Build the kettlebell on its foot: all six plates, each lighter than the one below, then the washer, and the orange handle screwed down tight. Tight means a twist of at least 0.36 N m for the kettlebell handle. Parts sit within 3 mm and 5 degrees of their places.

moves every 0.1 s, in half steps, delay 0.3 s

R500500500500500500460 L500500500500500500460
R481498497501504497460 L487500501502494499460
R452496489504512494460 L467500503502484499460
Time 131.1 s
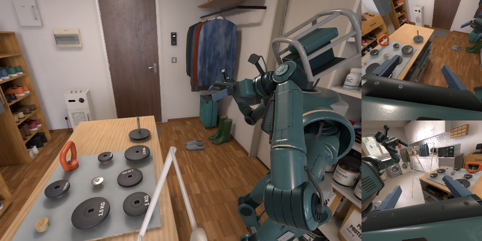C524 R556575508459508409409495541110e622629542 L543551407444549567582523552110e559576318

R422494482505520491460 L445502503503474497460
R405492478506526489460 L434502503505468496460
R399490474506530487460 L432504503505464496460
R398488470507530486461e446462515 L434506503506462498460
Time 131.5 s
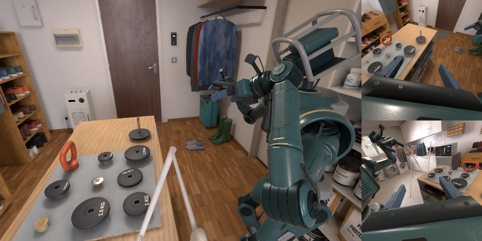C524 R547574506452511413412497548078e619626544 L537551408438549561577522560083e557575320

R402488466508530488500e438462507 L439510498506462498465
R408488459508530488500e436462502 L442512495507464497500
R418488455506530489500e436464496 L448514495505464496500
R424490455506530487500e433466488 L453516495505464496500
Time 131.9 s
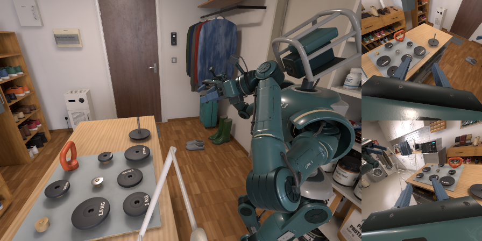C524 R526572499438521425423502564042e608618548 L523553408425549545559517579047e551573326

R432492454506530487500 L457518496505464496500e481490527
R439492451508530488500 L462520491506462498500e487482520
R450492451508530488500 L468522491506464498500e493474514
R459496452507530486500 L472524490505464496500e493474514
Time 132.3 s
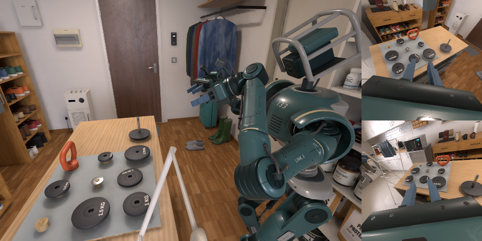C524 R510570490426531440439505579030e594610546 L513556408418550527537512592030e547572332

R466498453506530487500 L476522488505464496500e492470518
R471498454506528487500 L480524488505464496500e490474519
R481500458508528488500 L487526488507464495500e491474521
R489502461508528488500 L491528488507464495500e491476521
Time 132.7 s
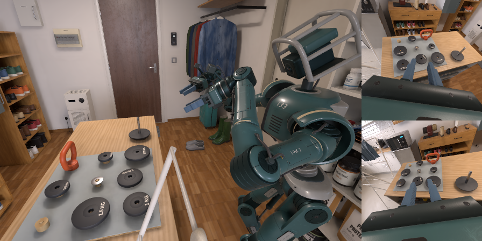C524 R502569481419539456455505589030e583605541 L507560406414551509515508599030e546568334

R497504465507528486500 L495528487505464496500e495468519
R502506467507528486500 L497528488505464496500e499458518
R506504472506526489500 L499524487506468498500e504452516
R506504478505522491500e476468473 L500520489504474499500e506456510
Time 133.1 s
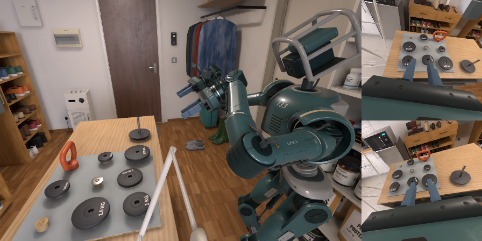C524 R498570472416550478476503597030e570597529 L504566403417554487486503599030e543561339

R504502488504514494500e486474486 L500512494503482497500e504470509
R502502495e494486496
hold
hold
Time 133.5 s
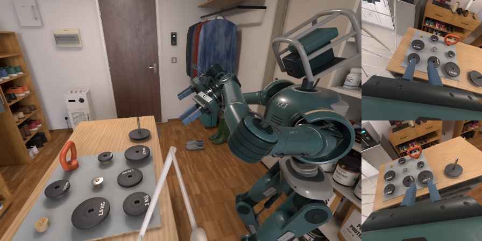C524 R499570468417555493492500600030e564590523 L504570401422556473467500594030e544552342

L502500499
B504498498
B513492495
B526484489
B538476485
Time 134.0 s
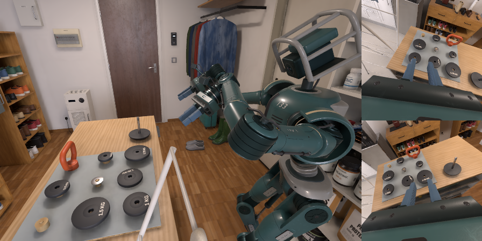C524 R499570467417556494492500600030e564590524 L504570401422556472466500594030e544552342

B547470481
B551467479
B551467478
B548469480
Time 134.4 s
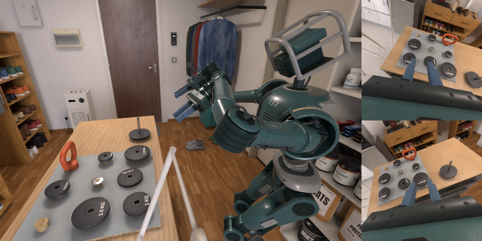C524 R490570481417556496496500600030e556590538 L493570414421556475470500595030e528552357

B541474483
B530481488
L503498497501500502500 B517490493
hold
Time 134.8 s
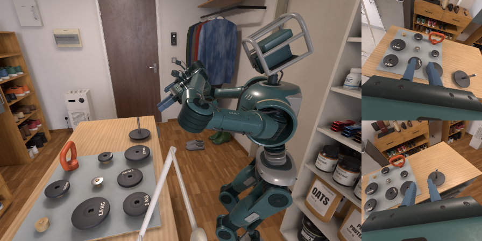C524 R475571507417556501502500600030e545590559 L475570441420556480475500597030e507552380

hold
hold
hold
hold
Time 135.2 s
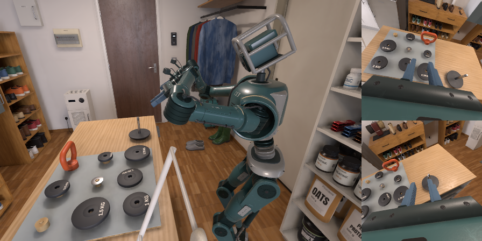C524 R471570515417556503503500600030e543590563 L469570448419556481477500597030e503552385

hold
hold
R489524489500496500500e506500510 L495524498e504494490
R477552479500494500500e512510513 L489550494e510490483
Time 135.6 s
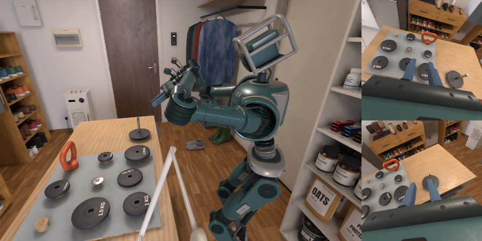C524 R472570515417556503503500600030e543590563 L470570448419556481477500597030e503552385

R467578472499492498500 L485572489e513488478
R463586467499490498500 L484580487502500499500e508500482
R460592464500488500500 L482586488e500518485
R460592464498488501500 L481590486
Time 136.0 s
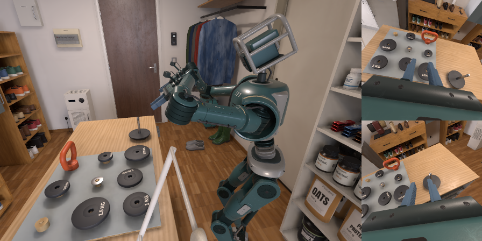C524 R470575513417556501501500600030e544591564 L468575447419556481477500597030e504551383

R462592464498488501500 L481590486
R463590465500488500500 L484586487502502499500
R462592464499488498500 L484586487
R460590464499488498500 L483588485e497538493
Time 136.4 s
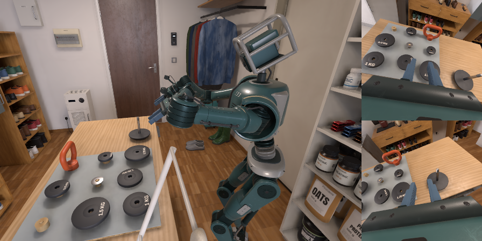C524 R460596505418556493493501600030e546602561 L464595444419556481477499597030e504557380

R461592466500488500500 L481588486e496536500
R463590465498488501500 L481586486e497540497
R463592465498488501500 L482588488e496538500
R463588465500490500500 L484586487
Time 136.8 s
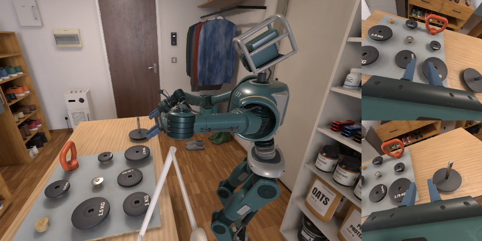C524 R452615497419557486484501599030e546609555 L460613442419557483478499598030e503565378

R469572471500492500500 L486570491502502499500
R477556479499494498500 L490554491
R487528490500496500500 L493528494
R496510495 L499510498
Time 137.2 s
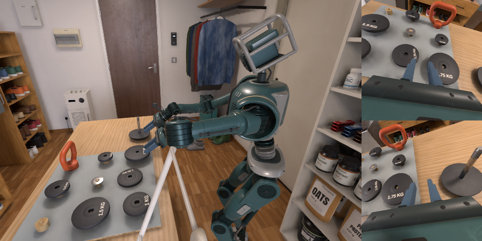C524 R445631491420557480477502597030e546613550 L457629440419557483478498597030e502571379

hold
hold
R488512496 L484512498
R476522494 L470524495
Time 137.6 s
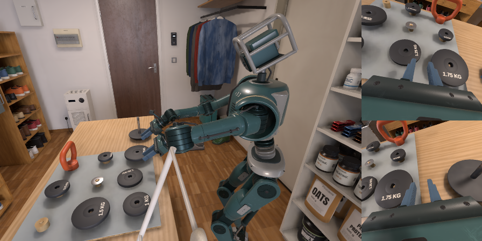C524 R442639488421557478474502596030e545615546 L455636439419557484479498598030e502575378

R468528491 L461534494
R468528491498502501500 L462532496
R471528492 L464530495
R475524491 L469526497500502500500e496504510
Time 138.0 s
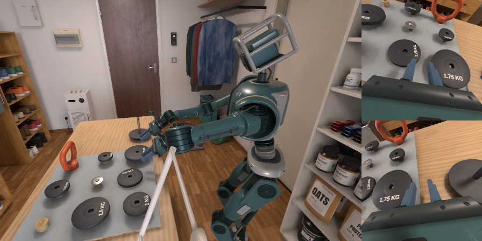C524 R439642487421557478474502596030e543614542 L451639438420557484479498598030e502577379

R489514483 L478516511
R506504472 L490504528
R513502467 L495500536
R514500464 L496500538502502499500
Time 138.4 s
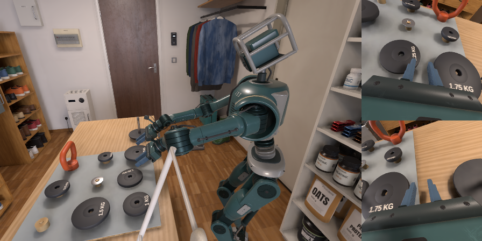C524 R433647485421557478474503597030e541614535 L444645437420557484479498598030e501579382

R512502461 L497500540
R510502461495494498500
hold
hold
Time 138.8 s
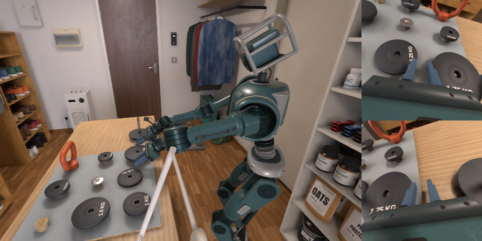C524 R434647483420557481477500597026e541615534 L443646439420557480476500597026e499579385

R509484462 L498482539
R509466462 L497464540
R508444467493496499500 L494444543507514501500
R510424472493500503500 L488426550509518505500
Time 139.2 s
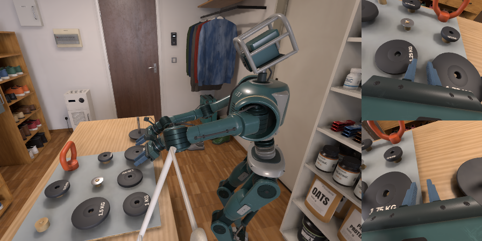C524 R434647483420557482478500598026e541615534 L443645439421557479475501597026e499579386

R513422488491508504500e491478514 L478424565509526505500e499462503
R510426504491518504500e488468524 L465428581509536505500e499462507
R509422516491524504500e483454526 L459428592510542503500e497464510
R509420518491524504500e482448525 L459424596510546503500
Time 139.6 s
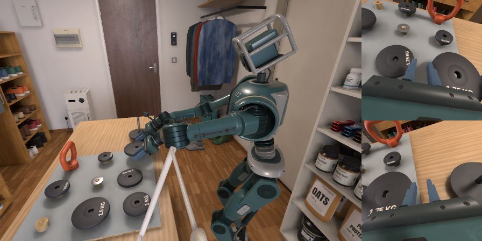C524 R434639488420559489485499599026e540611537 L441636443420558484482502598026e500574384

R509420516491524506500e480440521 L462420599510546504500
R507422517491526506500e480436514 L465422600510546504500
R506422515491526506500e480430510 L466422604510546503500
R505424513491526504500e482428503 L468422603510546503500
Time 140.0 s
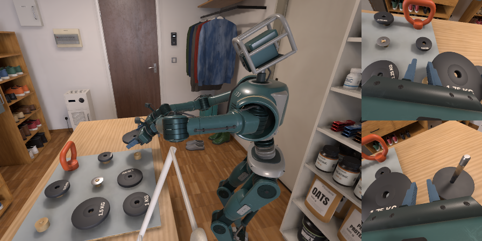C524 R435627500419559508509499600026e537601544 L431625455419559504506501600026e499568386

R504432505491520506500e485436500 L478432595510540503500
R501444493491512506500e490450497 L490442582510534503500
R502462478493502505500e493470494 L503462561
L512472547
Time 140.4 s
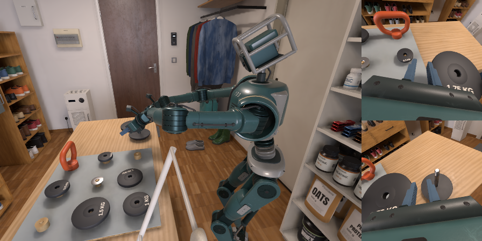C524 R435617510423558526531499595026e534591546 L423615467423559522527501596026e499563389

hold
hold
R499482492e506482521 L517482571
R498480527e513476542 L516482604
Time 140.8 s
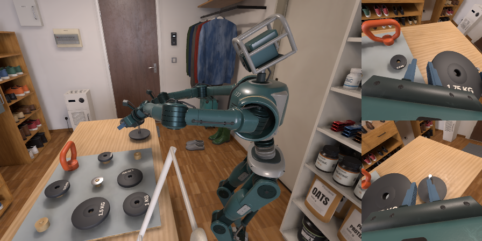C524 R436613514425558532539498592026e533584546 L420611471424559527535501594026e498561392

R494480561e523486558 L514480639
R493482569491490506500e528494560 L514480647
R494480567 L516480642
R496482553 L520486630
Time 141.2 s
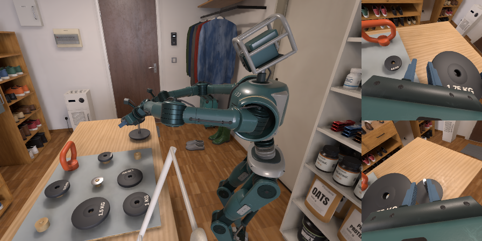C524 R435613525425558532539498592026e536581554 L419610483424559527535501594026e496561403

R495494530 L519496607
R494508507 L520512582
R494516481 L520518556
R496516467 L521520541
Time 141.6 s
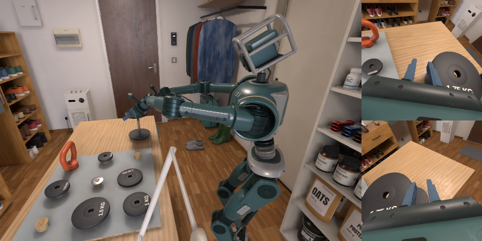C524 R435613544425558532539499592026e542581564 L419611502424559527535501594027e496564422

R496520458 L522524534
R494530459 L522534534
R495544461 L522546534507510501500
R491558462 L520562535e502532516
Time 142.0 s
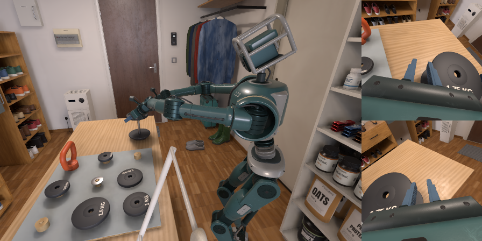C524 R435619547425558532538499592027e543584565 L418617505424559528535501594027e496568425

R493560462 L520564535
R493562462e497530482 L520564535
R493558462 L520562535
R493554462 L520558535
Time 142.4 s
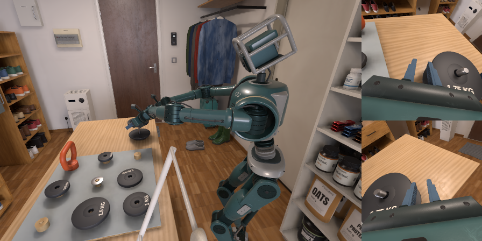C524 R435634547425558532538499592027e543592563 L419632505424559528535502593027e496576427

R495540461 L520544535
R493522462 L520526535
R493502460 L520506535
hold
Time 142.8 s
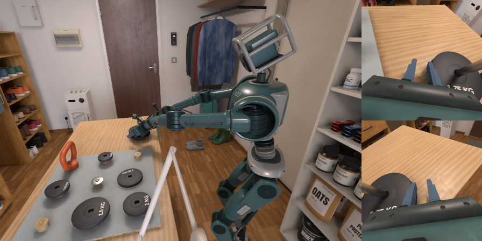C524 R435648547425558532538499592027e543598560 L419646505424558528535502594027e498585430

L520498535
hold
R494496464 L520498533
R499496477 L514498520
R504496490 L509498507
R510496503 L504498494
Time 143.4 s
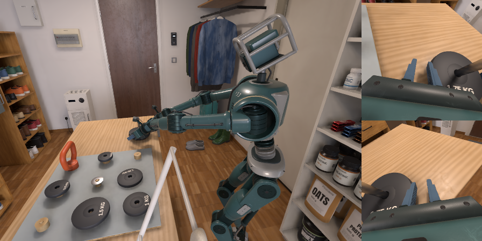C524 R435649547424557531538499592027e543599559 L419647505423558528535501594027e498586431

R515492511 L501494482
R526474507 L513474473
R530452490500498500500 L527450472502500499500
R523426467500494500500 L533430463502496499500e488440438
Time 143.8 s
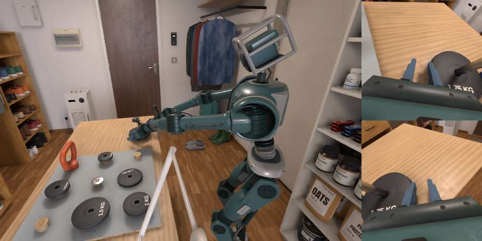C524 R436649547423557528535502594030e545599562 L419647505425558532538499592030e497586428

R510414451500490500500 L527420448500492500500
R499408442500488500500 L516416438500488500500
R490412437500488500500e479454491 L513420435499486498500
R486410437500488500500 L510418434499486498500
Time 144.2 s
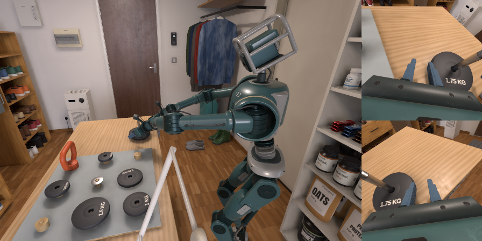C524 R441638544422557525532502595030e548593569 L424636497424557532537498593030e495575414

R487414441500488500500 L509422436499486498500e511448446
R490426448499488498500 L506432444500488500500
R493444460500490500500 L506448455500490500500
R496470478 L503472475
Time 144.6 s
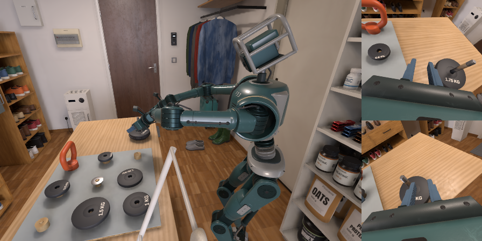C524 R439619531420557518524502597030e543584566 L427619484422557525529498596030e496565401

hold
hold
hold
hold
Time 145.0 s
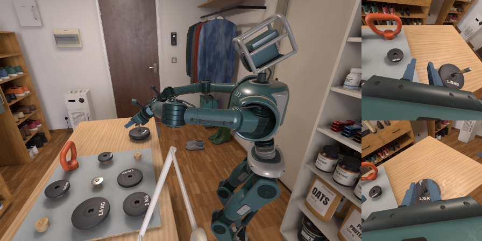C524 R438609524419557514518502598030e541581564 L428610476421557521523497597030e497561396

B501500506
B503499516
B506498529
B510498540
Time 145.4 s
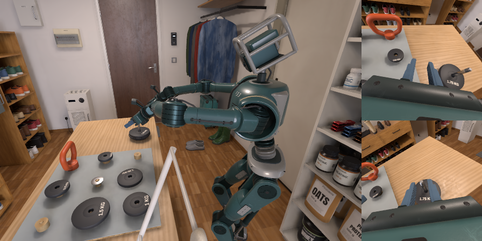C524 R438609524419557514518502598030e541581563 L428610476421557520523497597030e497561396

B512498550
B514497559
B516496567
B518496573
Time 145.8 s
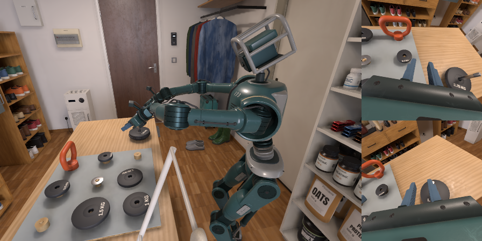C524 R431609511418557506509502600030e527581558 L425610462419557513514498599030e502561387

B519496577
B519497581
B519497582
B519496582
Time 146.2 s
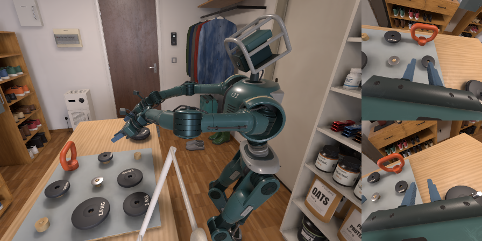C524 R420609484418557493493502600030e509581549 L422610435418557499497498600030e510561375

B519496578
B518496573
B516497568
B514497560
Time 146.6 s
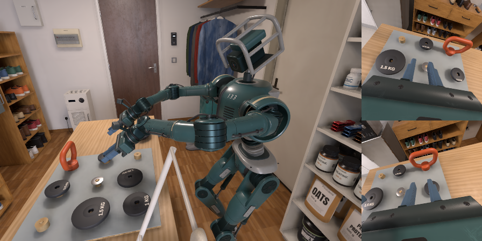C524 R412610439423557471467502594030e479581522 L427610392421558478471497596030e530561357

B512498551
B510498541
B507498530
B504499517
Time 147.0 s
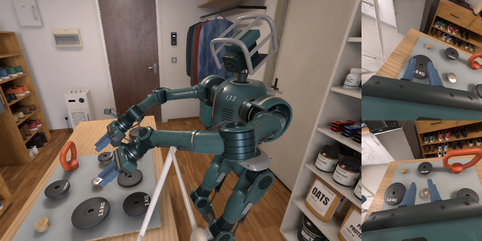C524 R414609407430557458449502586030e465581503 L438610364427557464454497589030e544561349

hold
hold
hold
hold
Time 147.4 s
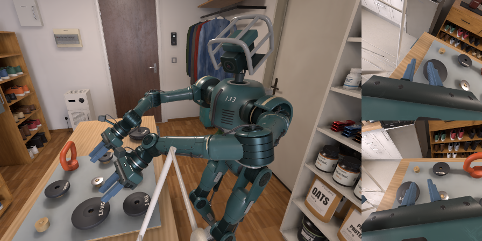C524 R416609394433557452443502582030e461581495 L443610353430558458447497585030e549561346

hold
R497534499 L496530500
R492570497 L489562500
R489602494 L483592500
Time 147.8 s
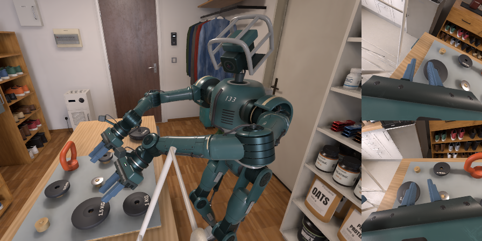C524 R416609394433557452443502582030e461581496 L443610353430557458447498585030e549561346

R489606494 L480596499e470548516
R492596497 L485588500
R493576499 L487566501
R496544500 L494538502
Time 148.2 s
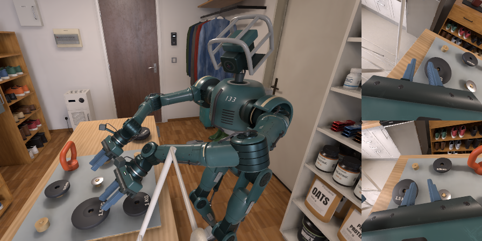C524 R415625393433557452443502582030e463590494 L441624353430558458447497585030e544570348

hold
L502500499
hold
hold
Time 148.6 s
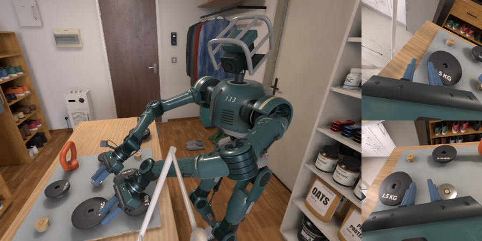C524 R413638393433557452443502582030e464595493 L438635353430557458447497585030e542575350

hold
R492514486 L491512488
R483528474 L483526479
R477538470 L475536475499500498500
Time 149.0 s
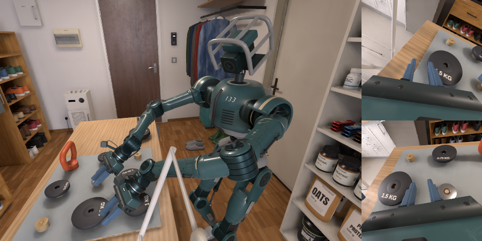C524 R414638393433557452443502582030e464595493 L439635353430557458447497585030e542576350

R473534476 L474536478
R473532481 L475534480
R478528483 L477530486
R496518478 L480516504
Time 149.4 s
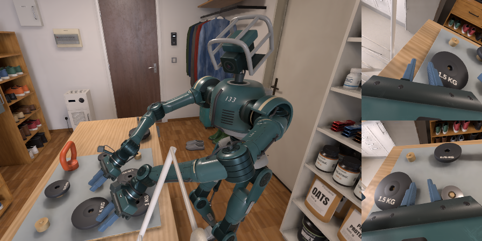C524 R410643388433557452443502582030e468598485 L435641349430558458447498585030e539580353

R514506475 L484506524
R524500473 L485498532e481500518
R527500472e511494478 L484500535e482498520
R529500469499496498500 L483500537
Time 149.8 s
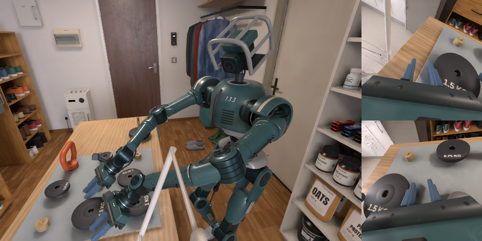C524 R407648384434557452443502582030e471599478 L430646348430558458447498585030e535584357

hold
hold
hold
R527482470 L482480535
